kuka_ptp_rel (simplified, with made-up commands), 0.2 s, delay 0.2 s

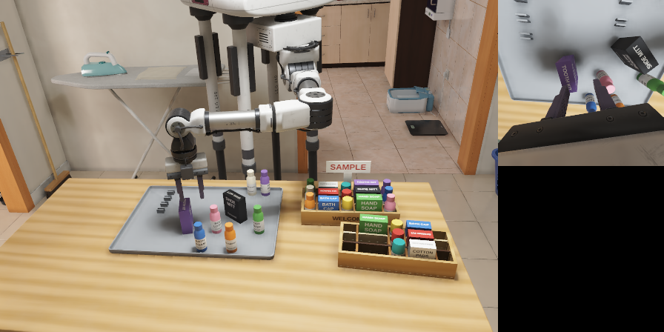R joints 26 92 88 94 88 92 83, 404 -518 121, 0 0 -100, 38 93 0, 46. Torso joints 681. Base. Camera 1364 -864 759, -76 43 -49, 53 85 -7

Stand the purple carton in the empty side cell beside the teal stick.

PTP_REL {A1 0.88, A2 -0.05, A3 0.21, A4 -0.78, A5 0.03, A6 0.02, A7 0.20}
